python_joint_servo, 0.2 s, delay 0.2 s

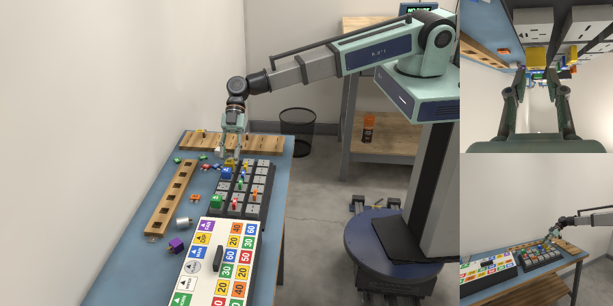R joints -5 78 90 89 52 -67 -88, 717 226 914, 19 75 -64, -97 24 -1, 32. Torso joints 701. Base. Camera 709 1254 1588, 0 -84 -54, -100 3 -6
arm.servo_j([-0.090, 1.362, 0.090, 0.089, 0.907, -1.178, -1.527])
arm.gripper.move(0.032)
torso.move(0.701)
base.move(0.000, 0.000, 0.000)

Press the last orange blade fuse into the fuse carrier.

arm.servo_j([-0.185, 1.502, 0.114, 0.113, 0.583, -1.271, -1.272])
arm.gripper.move(0.040)
